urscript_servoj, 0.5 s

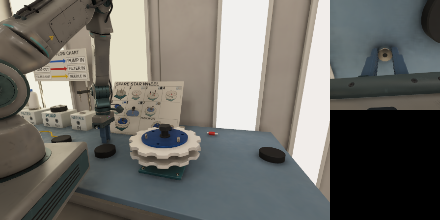R joints 35 42 27 126 -48 23 -46, 449 -88 877, 0 0 -100, -97 23 0, 24. Torso joints 600. Base. Camera -269 -328 1172, 97 -5 -23, -6 -100 -2
servoj([0.6194, 0.7262, 0.4644, 2.1912, -0.8394, 0.4087, -0.7976])
rq_move(199)
set_torso([0.600])
set_base([0.000, 0.000, 0.0000])

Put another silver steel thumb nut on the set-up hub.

servoj([0.7613, 0.6207, 0.5591, 2.2479, -0.7460, 0.4578, -0.8868])
rq_move(254)
set_base([0.000, 0.000, -0.0001])
